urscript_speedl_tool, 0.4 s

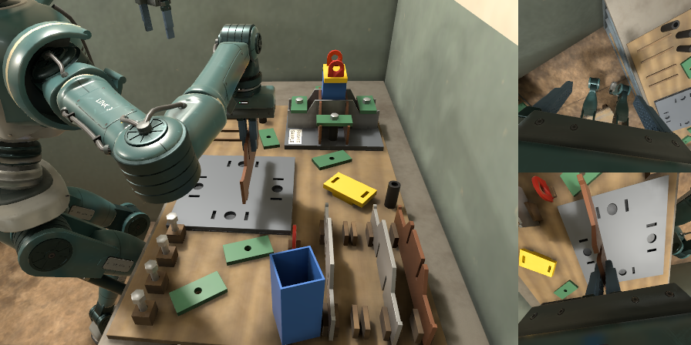R -41 405 638, 1 100 -1, -99 1 11, 6. L -302 282 1076, 0 100 0, 68 0 -73, 110. Base. Camera 549, -3 60 80, 100 5 0

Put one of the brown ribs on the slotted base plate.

speedl(in_tool([-0.001, 0.002, 0.094, -0.01, -0.01, 0.02]), a=5) # right
rq_move(255) # right
speedl(in_tool([0.000, 0.000, 0.000, 0.00, 0.00, 0.00]), a=5) # left
rq_move(0) # left
set_base([0.000, 0.000, 0.000])
